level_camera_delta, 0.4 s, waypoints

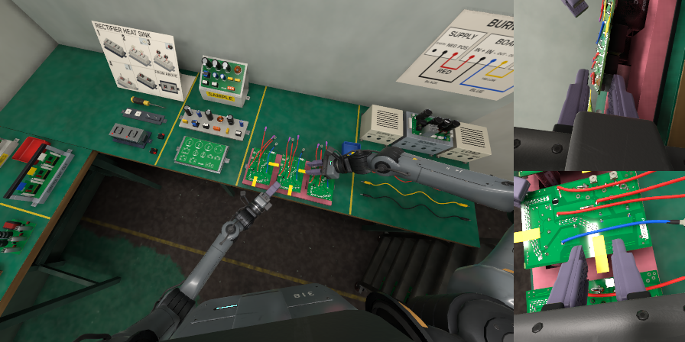R 234 713 247, -64 75 15, 26 2 97, 28. L 90 761 180, 69 0 72, 0 100 0, 24. Base. Camera 817, 0 95 31, 100 0 0

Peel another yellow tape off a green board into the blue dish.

R497537498503499501500 L500500501 B500500500
